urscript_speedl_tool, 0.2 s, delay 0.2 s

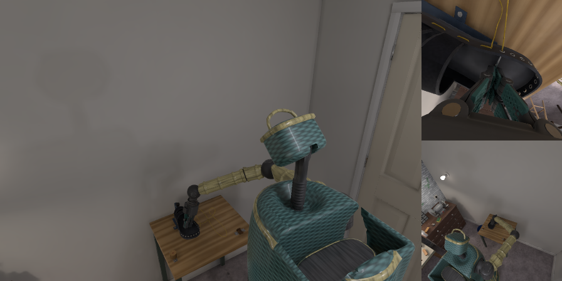R -210 1213 1250, -24 95 -20, 64 0 -77, 1. Camera 1313, -2 45 89, 100 5 0

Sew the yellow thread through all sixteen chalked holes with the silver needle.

speedl(in_tool([-0.005, 0.004, -0.036, -0.03, 0.62, 0.01]), a=5)
rq_move(255)
